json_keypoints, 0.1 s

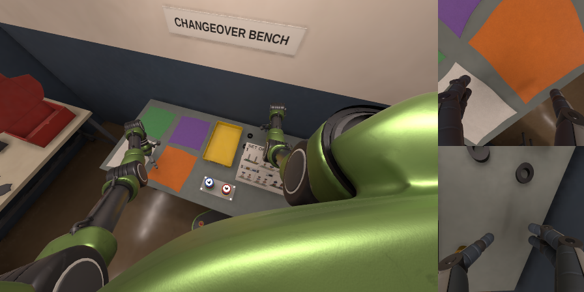R 474 -556 102, 13 -11 -98, 93 -33 16, 57, tips 0 -37 145, 12 37 147, -12 36 147. L 599 219 124, 0 0 -100, -100 0 0, 126, tips 0 75 145, 12 -74 147, -12 -74 147. Base. Head -22 62. Camera 95 -26 981, 43 -17 -88, -37 -93 0
{"right": {"points": [457.7, -543.3, 220.3, 438.1, -544.0, 95.9, 509.4, -568.9, 108.3], "thumb": [0.0, -37.1, 145.3], "index": [11.5, 36.6, 146.8], "middle": [-11.5, 36.4, 146.6]}, "left": {"points": [599.6, 219.3, 243.7, 526.3, 219.3, 123.9, 672.4, 219.3, 123.6], "thumb": [0.0, 75.2, 145.4], "index": [11.5, -74.1, 146.5], "middle": [-11.5, -74.1, 146.5]}, "base": [0.0, 0.0, 0.000], "head": [-0.383, 1.083]}

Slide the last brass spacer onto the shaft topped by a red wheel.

{"right": {"points": [427.5, -569.5, 208.7, 406.0, -561.8, 84.8, 471.8, -599.9, 94.8], "thumb": [0.0, -37.4, 145.3], "index": [11.5, 35.8, 146.4], "middle": [-11.5, 35.7, 146.5]}, "left": {"points": [599.7, 219.4, 243.7, 526.4, 219.4, 123.8, 672.5, 219.4, 123.5]}}
